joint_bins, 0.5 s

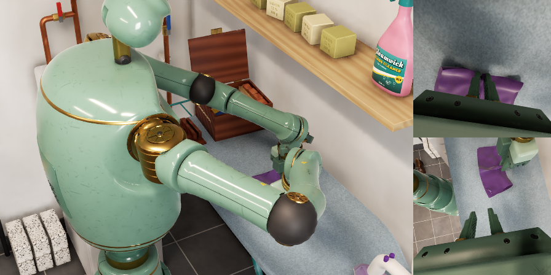R joints 101 70 -116 127 -104 57 -57, 368 -219 1009, 9 43 -90, 99 5 12, 26. L joints 65 -5 -78 57 91 -103 99, 482 -50 893, 0 0 -100, 11 -99 0, 11. Torso joints 403. Base. Camera -268 -1173 2016, 33 75 -58, 91 -41 -1

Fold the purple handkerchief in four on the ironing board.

128 128 128 128 128 128 128 60 128 128 128 128 128 128 127 13 128 128 128 128
